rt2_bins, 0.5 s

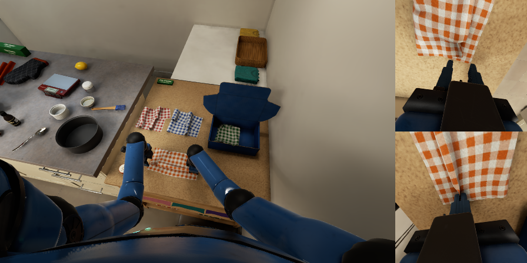R 457 62 19, 0 0 -100, 100 -9 0, 2. L 468 330 56, 0 0 -100, -100 10 0, 36. Base. Head 7 56. Camera 100 9 948, 55 7 -83, 12 -99 0

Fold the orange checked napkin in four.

0 128 128 128 128 128 128 244 129 127 129 128 128 128 157 128 128 128 128 128
